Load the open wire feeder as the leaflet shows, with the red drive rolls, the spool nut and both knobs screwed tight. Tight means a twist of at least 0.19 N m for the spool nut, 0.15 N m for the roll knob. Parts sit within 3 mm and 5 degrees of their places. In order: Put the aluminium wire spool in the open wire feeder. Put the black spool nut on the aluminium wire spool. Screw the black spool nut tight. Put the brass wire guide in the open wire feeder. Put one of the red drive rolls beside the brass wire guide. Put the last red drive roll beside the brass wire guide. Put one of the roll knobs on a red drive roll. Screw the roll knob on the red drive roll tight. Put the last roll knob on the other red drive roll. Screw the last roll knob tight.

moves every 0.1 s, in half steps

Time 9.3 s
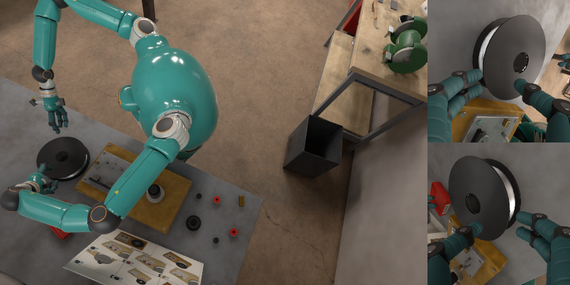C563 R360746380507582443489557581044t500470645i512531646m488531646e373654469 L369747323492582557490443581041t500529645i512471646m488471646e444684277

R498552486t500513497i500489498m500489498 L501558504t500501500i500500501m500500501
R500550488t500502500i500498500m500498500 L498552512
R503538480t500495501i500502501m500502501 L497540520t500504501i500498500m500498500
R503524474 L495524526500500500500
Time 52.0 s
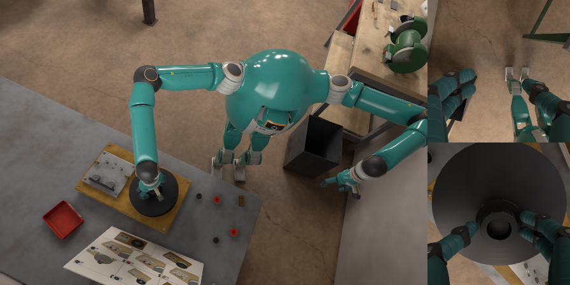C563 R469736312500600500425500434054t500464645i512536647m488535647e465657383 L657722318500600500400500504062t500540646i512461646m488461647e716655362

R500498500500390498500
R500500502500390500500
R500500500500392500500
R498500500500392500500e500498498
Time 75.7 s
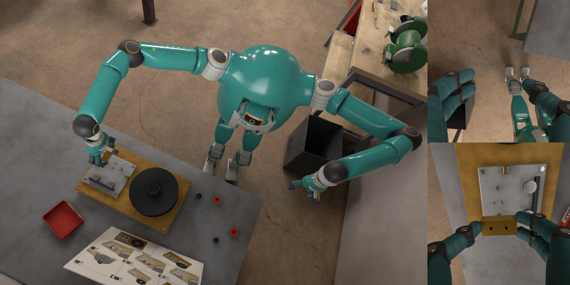C563 R422724341500600500459500409043t500470645i512529647m488530646e447658411 L620722312500600500403500525062t500540646i512461646m488461647e687655342

R500534500
R500550502
R500560502
R502562502
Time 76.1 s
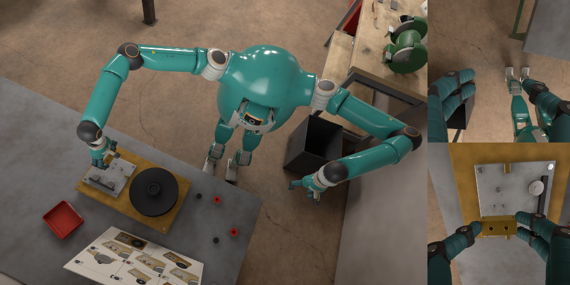C563 R422733342500600500459500409043t500470645i512529647m488530646e446661410 L620722312500600500403500525062t500540646i512461646m488461647e687655342

R502556502
R500542502
R500528502
R500514500
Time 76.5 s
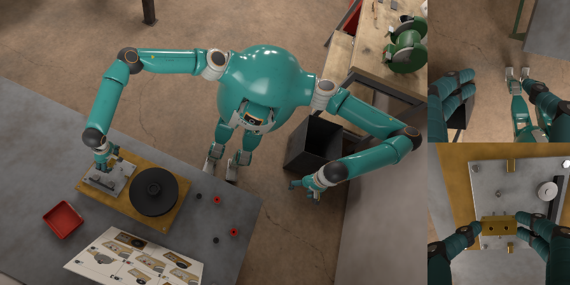C563 R422745342500600500459500409043t500470645i512529647m488530646e446665409 L620722312500600500403500525062t500540646i512461646m488461647e687655342

hold
hold
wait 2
R500504500
R500512500
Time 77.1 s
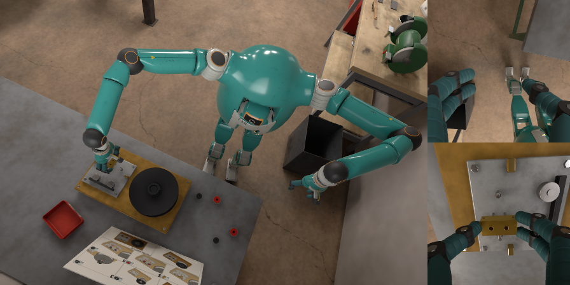C563 R422746342500600500459500409043t500470645i512529647m488530646e446665409 L620722312500600500403500525062t500540646i512461646m488461647e687655342

R500514500
R500512500
R500508500
R502506500
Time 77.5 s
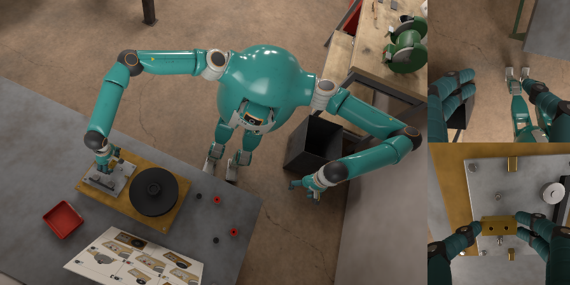C563 R422748342500600500460500409043t500470645i512529647m488530646e446666408 L620722312500600500403500525062t500540646i512461646m488461647e687655342

R502504500
R500504500
R500504500
R500506500
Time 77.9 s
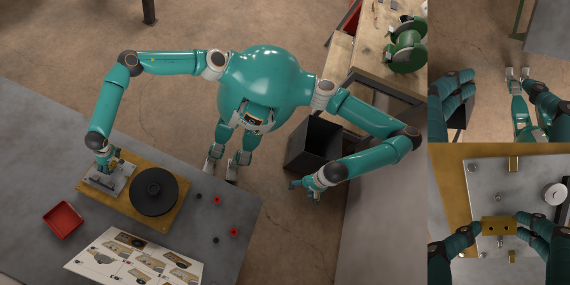C563 R422750342500600500460500409043t500470645i512529647m488530646e446667408 L620722312500600500403500525062t500540646i512461646m488461647e687655342

R500506500
hold
R500502500
hold
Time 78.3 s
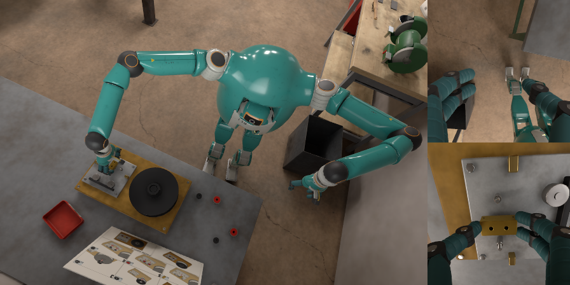C563 R422751342500600500460500409043t500470645i512529647m488530646e446667407 L620722312500600500403500525062t500540646i512461646m488461647e687655342

hold
hold
R500504500
R500508500
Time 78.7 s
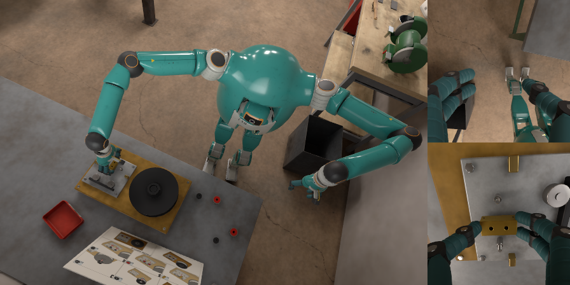C563 R422751342500600500460500409043t500470645i512529647m488530646e446667407 L620722312500600500403500525062t500540646i512461646m488461647e687655342

R500508500e501500494
R500506500e503496496
R500504500
R500504500
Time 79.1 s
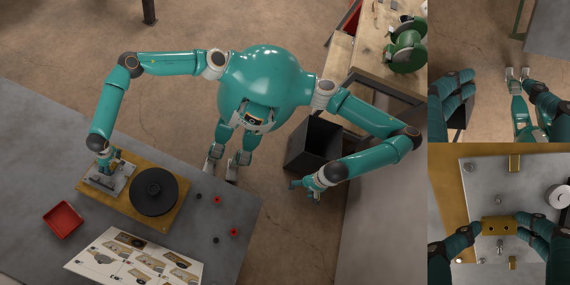C563 R422753342500600500460500409043t500470645i512529647m488530646e446667407 L620722312500600500403500525062t500540646i512461646m488461647e687654342

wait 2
R500502502t500510498i500493499m500493499
Rt500503500i500497500m500498500
Rt500499500i500501500m500501500
Rt500498500i500502500m500502500
Rt500497500i500503500m500503500
Rt500496500i500504500m500504500
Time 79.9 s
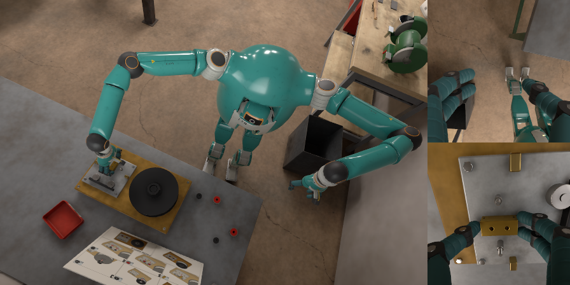C563 R422753342500600500460500409048t500467646i512532647m488532647e446668407 L620722312500600500403500525062t500540646i512461646m488461647e687655342

Rt500494500i500506500m500506500
Rm500504500
Ri500503500
hold
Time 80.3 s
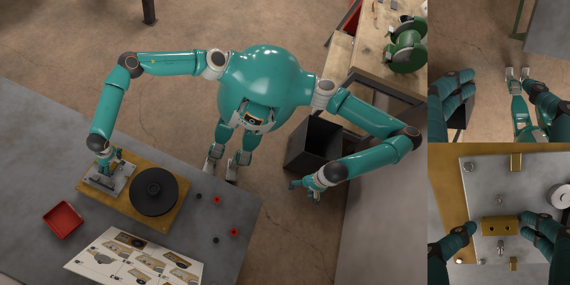C563 R422753342500600500460500409058t500462646i512537647m488537647e446668407 L620722312500600500403500525062t500540646i512461646m488461647e687655342

hold
hold
R500480498
R500456498
R500430500
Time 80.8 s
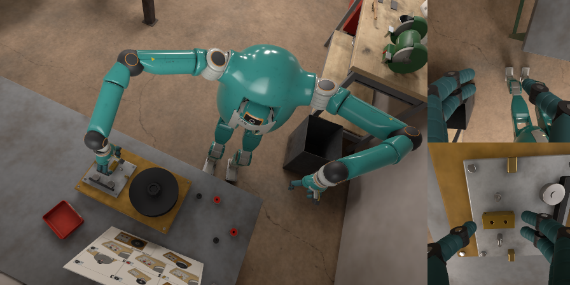C563 R422747342500600500460500409059t500462646i512537647m488537647e446666408 L620722312500600500403500525062t500540646i512461646m488461647e687655342

R504416499
R521408494
R543412489
R568434482
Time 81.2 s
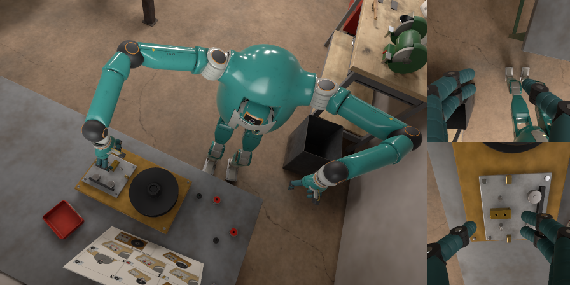C563 R429728340500600500459500409059t500461646i512538647m488537647e447659411 L620722312500600500403500525062t500540646i512461646m488461647e687655342

R590460475e508476489
R600482473
R604494474
R604500474
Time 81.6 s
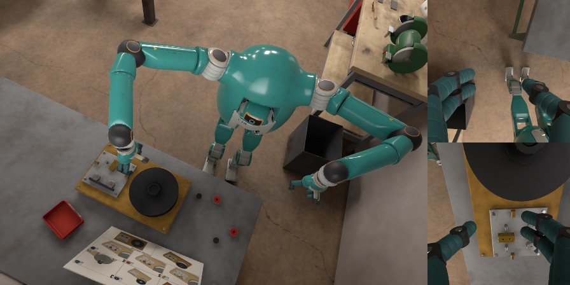C563 R451724334500600500459500409059t500461646i512538647m488537647e448656408 L620722312500600500403500525062t500540646i512461646m488461647e687655342

R604502474
R605500472e518490456
R605500472e523486451
R606500474
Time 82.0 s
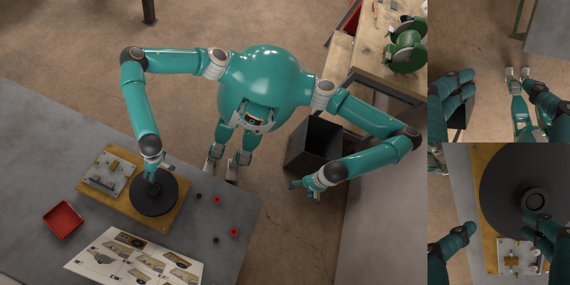C563 R474724328500600500459500409059t500461646i512538647m488537647e452654399 L620722312500600500403500525062t500540646i512461646m488461647e687655342

R604502474
R602500473
R604500474
R605500472e546492437
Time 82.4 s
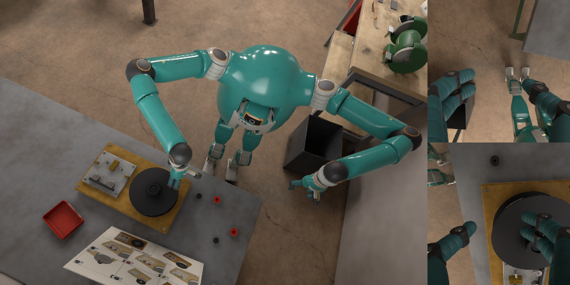C563 R497724321500600500459500409059t500461646i512538647m488537647e459653386 L620722312500600500403500525062t500540646i512461646m488461647e687655342

R604500474
R604498474
R604502474
R604506474e565500440
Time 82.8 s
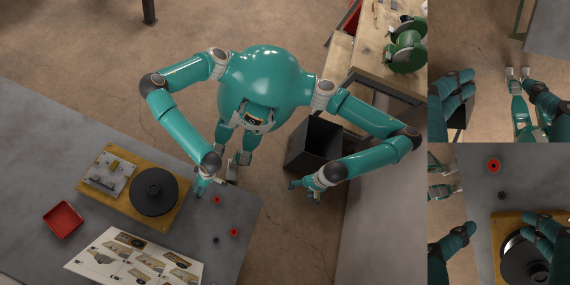C563 R518724316500600500459500409059t500461646i512538647m488537647e471653372 L620722312500600500403500525062t500540646i512461646m488461647e687655342

R600516473e569504443
R585542477e562520450
R568570484e550536456
R542590491e535548465
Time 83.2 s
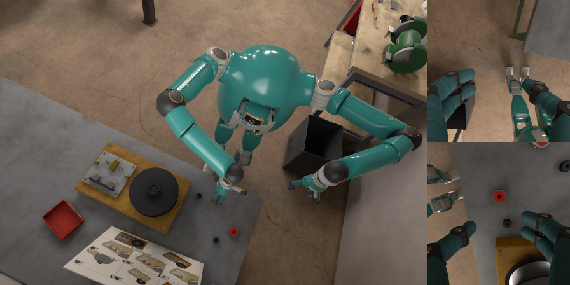C563 R538736310500600500460500409059t500461646i512538647m488537647e485657360 L620722312500600500403500525062t500540646i512461646m488461647e687655342

R517600497e516554476
R504592499e509550485
R500580500e506544489
R500558500e505532493
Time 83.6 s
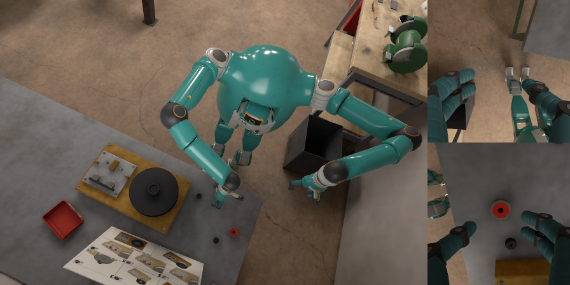C563 R539755310500600500459500409059t500461646i512538647m488537647e488668356 L620722312500600500403500525062t500540646i512461646m488461647e687655342

R500540500
R500520500
hold
hold
hold
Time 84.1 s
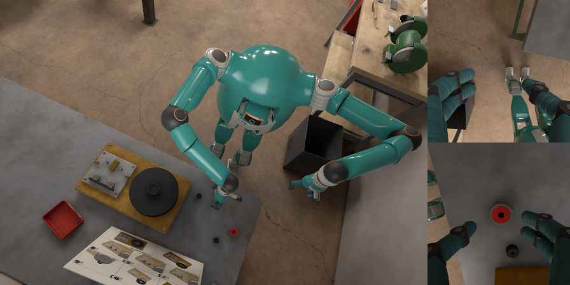C563 R539759310500600500460500409059t500461646i512538647m488537647e489671356 L620722312500600500403500525062t500540646i512461646m488461647e687655342

R499514496t500504500i500496500m500496500
R499530494i500497500m500497500
R500538498i500497500m500497500
R500536498t500504499i500497499m500497499
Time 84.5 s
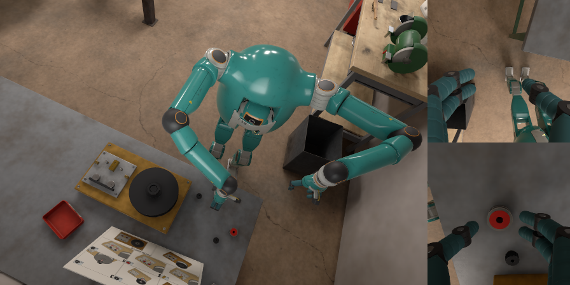C563 R539764309500600500459500409053t500465646i512535647m488534647e490675355 L620722312500600500403500525062t500540646i512461646m488461647e687655342

R500528500t500501500i500499500m500499500
R500520500
R500510500t500499500
hold
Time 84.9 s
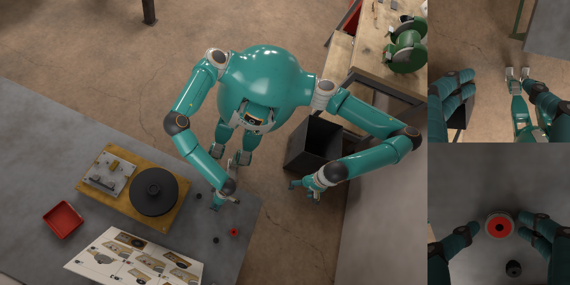C563 R539769309500600500459500409051t500466646i512534647m488534647e490678355 L620722312500600500403500525062t500540646i512461646m488461647e687655342

hold
hold
Rt500505500i500495500m500495500
hold
Rt500505500i500494500m500495500
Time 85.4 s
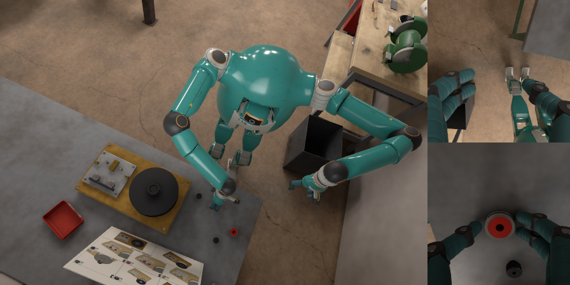C563 R539769309500600500460500409043t500470645i512530647m488530647e490678355 L620722312500600500403500525062t500540646i512461646m488461647e687655342

Rt500505500i500494500m500495500
Rt500505500i500494500m500495500
Rt500505500i500494500m500495500
Rt500505500i500494500m500495500
Rt500504499i500496499m500497499
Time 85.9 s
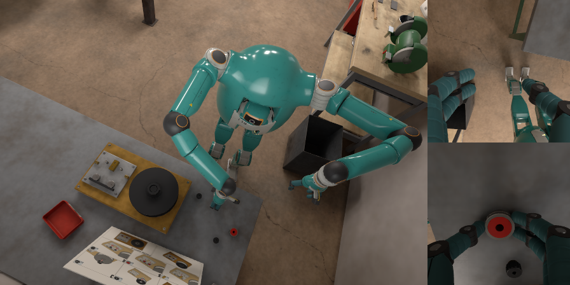C563 R539769309500600500459500409032t500475646i512524647m488525647e490678355 L620722312500600500403500525062t500540646i512461646m488461647e687655342

Rt500513496i500490497m500490497
Rt500522491i500483493m500483494
R500488500t500524490i500481493m500481494
R500468500t500525490i500480493m500480494
R498442498t500524490e493460505
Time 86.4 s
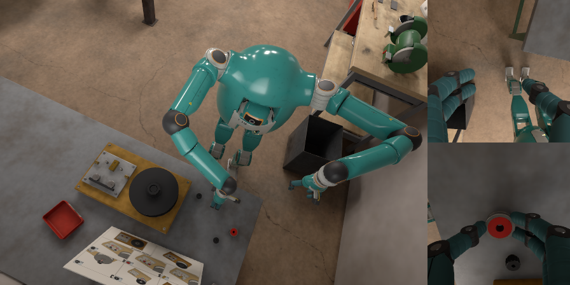C563 R539764309500600500459500409030t500476645i512523646m488524646e490676355 L620722312500600500403500525062t500540646i512461646m488461647e687655342

R500420498e492448509
R500404500e490444510
R500396500e491442515
R491396505e487444518
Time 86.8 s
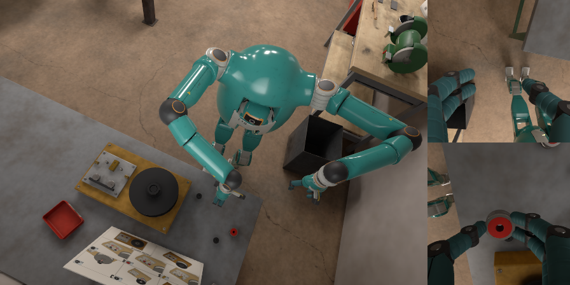C563 R539743309500600499460500409030t500476645i512523646m488524647e487664357 L620721312500600500403500525062t500540646i512461646m488461647e687655342

R480392511e479440527
R459416525
R432440539
R414474550
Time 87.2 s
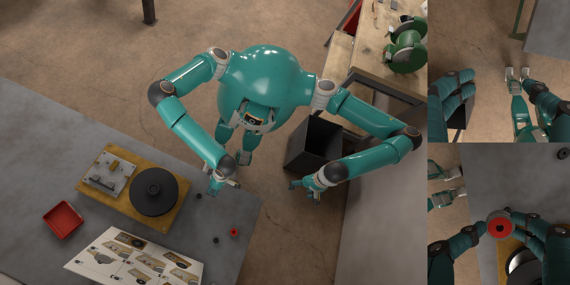C563 R528726316500600499460499409030t500476645i512523646m488524647e478653366 L620722312500600500403500525062t500540646i512461646m488461647e687655342

R407494553
R407506555e431496569
R407510555e436498574
R405510556e441500579
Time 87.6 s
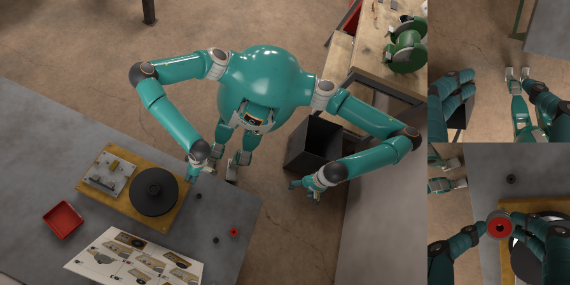C563 R507728329500600499460500409030t500476645i512523646m488524647e462653382 L620722312500600500403500525062t500540646i512461646m488461647e687655342

R405510556
R405512552
R402512548
R400510539
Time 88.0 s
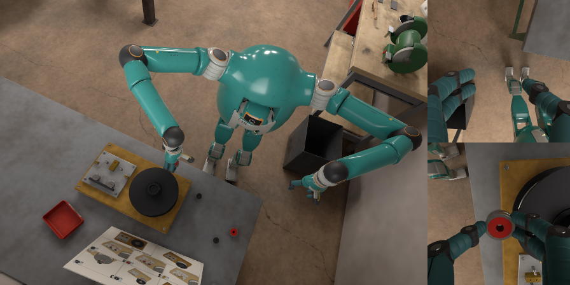C563 R485730340500600499460500409030t500476645i512523646m488524647e451654401 L620722312500600500403500525062t500540646i512461646m488461647e687655342

R397510531
R395510522
R392512513
R391510505e493502527
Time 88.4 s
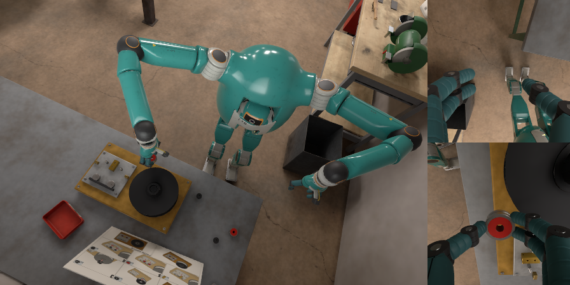C563 R465732345500600500460500409030t500476645i512523646m488524647e447657414 L620722312500600500403500525062t500540646i512461646m488461647e687655342

R390510501
R392510499
R390512501
R392510501
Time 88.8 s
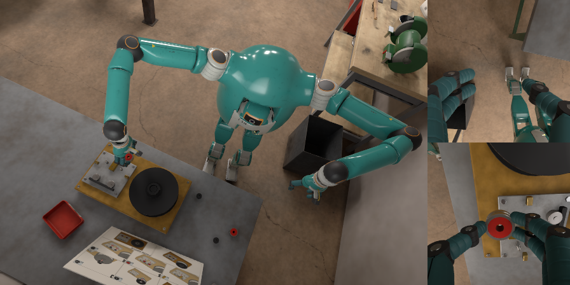C563 R437735345501600500459500409030t500476645i512523646m488524647e446658417 L620722312500600500403500525062t500540646i512461646m488461647e687655342

R392512501
R398514500
R413518501e503512472
R435522501
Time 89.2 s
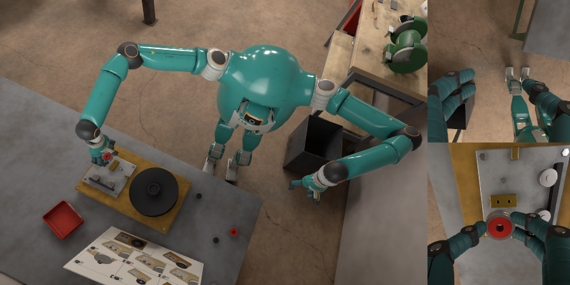C563 R416739346501600500459500409030t500476645i512523646m488524647e446662412 L620721312500600500403500525062t500540646i512461646m488461647e687655342

R466526498
R488524500
R496510499
R500502500
